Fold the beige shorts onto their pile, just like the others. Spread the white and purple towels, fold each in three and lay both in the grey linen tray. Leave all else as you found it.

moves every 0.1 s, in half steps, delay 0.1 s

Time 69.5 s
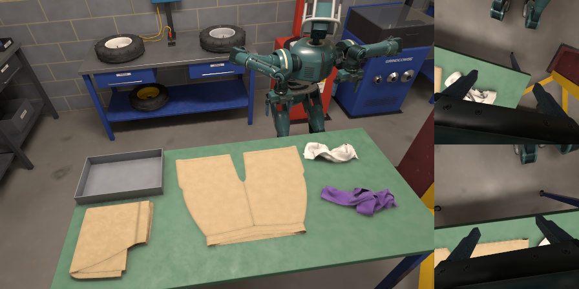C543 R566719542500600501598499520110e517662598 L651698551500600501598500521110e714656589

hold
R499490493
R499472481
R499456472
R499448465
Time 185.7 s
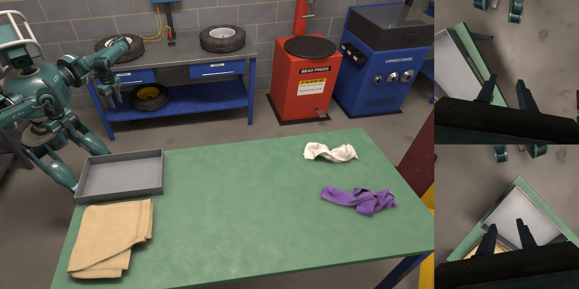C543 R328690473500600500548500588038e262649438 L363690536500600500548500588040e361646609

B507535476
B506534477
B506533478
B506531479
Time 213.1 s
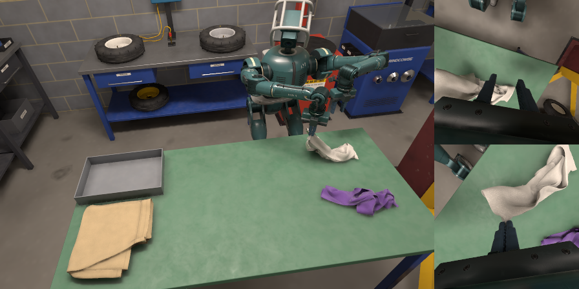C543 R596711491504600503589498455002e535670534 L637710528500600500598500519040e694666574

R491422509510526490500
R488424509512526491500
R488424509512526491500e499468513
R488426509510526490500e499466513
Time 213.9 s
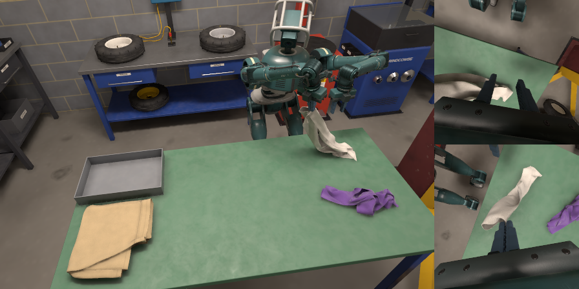C543 R591678495523596514565495424002e535658539 L637710528500600500598500519040e694666574

R485438510509522491500
R488442509509520491500
R488446509508520493500e506472517
R488452509508518493500e505464523
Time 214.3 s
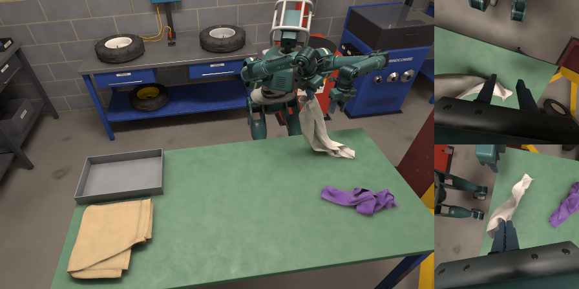C543 R589664497532593516551497414002e536654541 L637710527500600500598500519040e694666574

R489456508508518493500e509464525
R490462506507516495500e513468526
R490466506505512496500e514470524
R494480503502508496500e509482516
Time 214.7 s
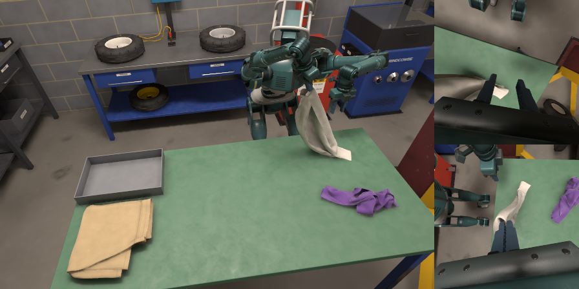C543 R586655499538591516539500408002e538646547 L637710527500600500598500519040e694666574

Re503494506
R501500498
hold
hold
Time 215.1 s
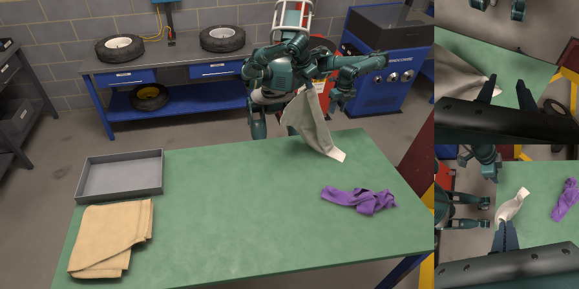C543 R585653499540590516537500407002e539644549 L637710527500600500598500519040e694666574

hold
hold
hold
hold
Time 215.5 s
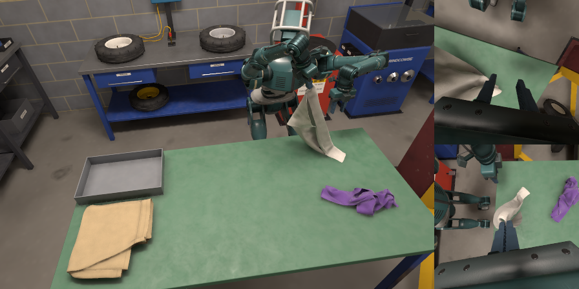C543 R585653499539591516537500407002e539644549 L637710528500600500598500519040e694666574

hold
hold
hold
hold
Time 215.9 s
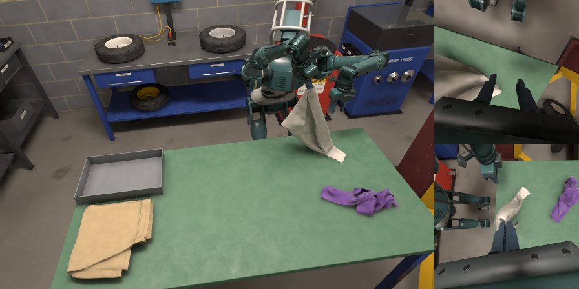C543 R585653499539591516537500407002e539644549 L637710528500600500598500519040e694666574

hold
hold
hold
hold
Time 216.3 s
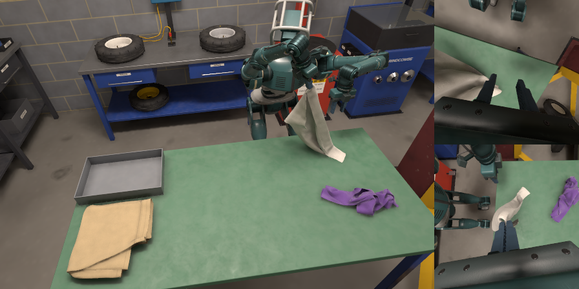C543 R585653499539591516537500407002e539644549 L637710528500600500598500519040e694666574

hold
hold
hold
hold
